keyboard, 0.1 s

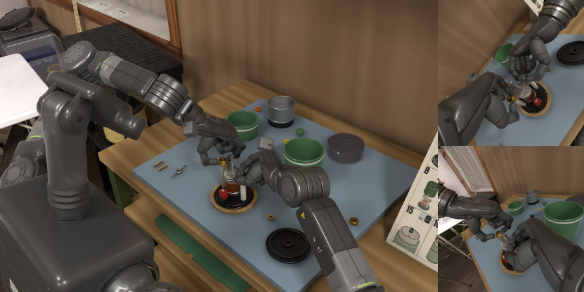R 1 640 768, -77 57 29, 35 -1 94, 0, tips 20 40 105, 19 53 105, 7 43 71, -10 41 63, -21 40 58. L -31 639 812, 0 100 -1, -94 0 -34, 11, tips 18 -28 106, 18 -66 108, 6 -44 73, -10 -41 63, -22 -40 58. Base. Camera 745, -4 59 81, 100 6 0

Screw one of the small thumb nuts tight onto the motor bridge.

L> q10 j1 ring 0 0 2
